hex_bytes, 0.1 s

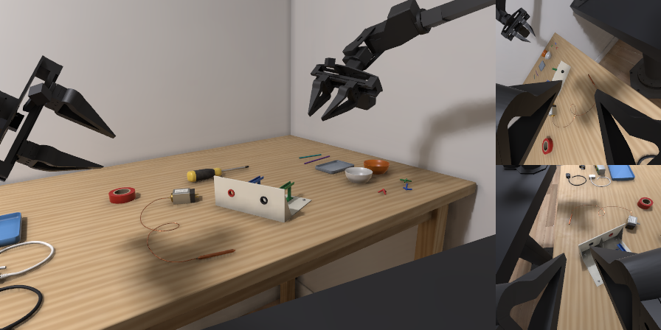R 139 114 710, -62 69 -38, -63 -15 76, 32. L -197 109 450, 74 55 39, -23 75 -62, 43. Camera 1126, -1 29 96, 100 3 0

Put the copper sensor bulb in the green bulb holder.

7C089F8F988E7B17AC9737BE7F98A5794807A6068A
